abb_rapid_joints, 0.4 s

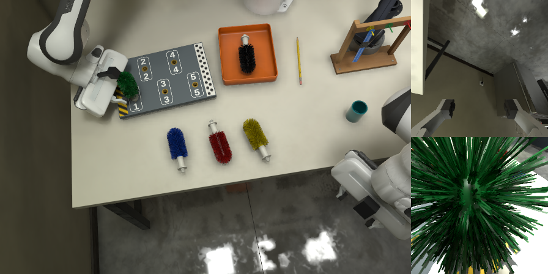R joints -40 58 28 84 17 84 42, 640 -417 58, -36 76 -54, 90 43 0, 33. L joints 50 0 -36 158 6 -3 2, 516 263 170, 40 -9 -91, 10 99 -5, 70. Camera 826 150 1013, -23 -29 -93, -68 73 -6
T_ROB_R: MoveAbsJ [-39.7,58.3,28.3,83.7,16.7,83.6,41.9], vmax, fine, tool0;
T_ROB_R: g_MoveTo 33.3;
T_ROB_L: MoveAbsJ [49.9,0.2,-36.5,158.3,6.3,-2.9,2.2], vmax, fine, tool0;
T_ROB_L: g_MoveTo 70.1;

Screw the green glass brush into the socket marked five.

T_ROB_R: MoveAbsJ [-51.0,45.9,33.3,112.3,43.0,51.8,42.2], vmax, fine, tool0;
T_ROB_L: MoveAbsJ [49.8,0.2,-36.6,158.4,5.9,-2.9,2.5], vmax, fine, tool0;
